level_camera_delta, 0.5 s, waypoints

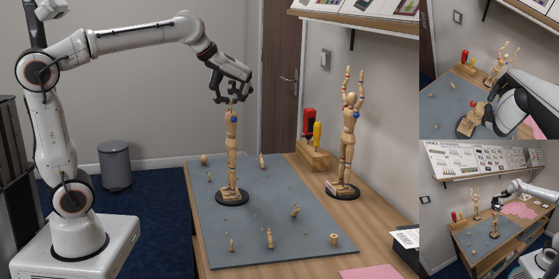R 60 346 1229, -2 98 17, 99 0 15, 0, tips 25 51 154, 26 81 156, 9 63 90, -15 60 80, -31 60 73. Camera 697, -1 35 94, 100 3 0

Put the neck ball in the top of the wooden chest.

R501511501500500500501t501506498i501495498m500500500r500500500l501500500
